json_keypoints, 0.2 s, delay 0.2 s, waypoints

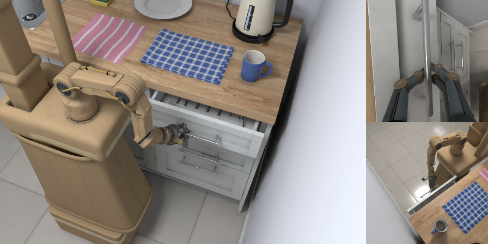R 404 135 32, 41 71 -58, 0 -63 -78, 0, tips 0 -3 120, 10 6 122, -10 0 120. Camera 647 -600 1081, -21 58 -79, 93 36 2
{"arm": {"points": [355.3, 49.6, 100.7, 403.9, 141.1, 39.4, 403.9, 128.5, 23.9], "thumb": [0.0, -3.2, 119.8], "index": [9.7, 5.6, 122.4], "middle": [-9.7, -0.4, 119.7]}}

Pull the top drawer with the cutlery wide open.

{"arm": {"points": [357.2, 18.5, 101.7, 405.4, 109.6, 39.4, 405.2, 96.9, 23.9], "thumb": [0.0, 12.3, 110.6], "index": [9.7, -9.3, 114.0], "middle": [-9.7, -8.5, 115.3]}}
